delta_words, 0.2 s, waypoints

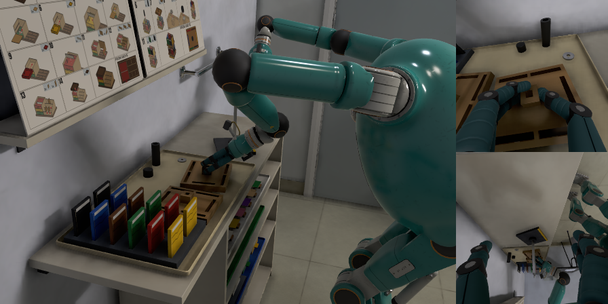R 116 438 1672, -16 82 -54, 95 -1 -30, 126, tips 0 -75 146, 12 74 147, -12 74 147. L -40 566 1197, -79 60 10, 28 21 94, 15, tips 0 16 144, 12 -10 144, -12 -21 146. Base. Camera 611, 1 40 92, 100 -3 0

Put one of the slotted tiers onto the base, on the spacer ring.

R right 0 tipaway 0 L up 10 away 1 tipaway 0 close 15t500484493i500507497m500520493 B500500500
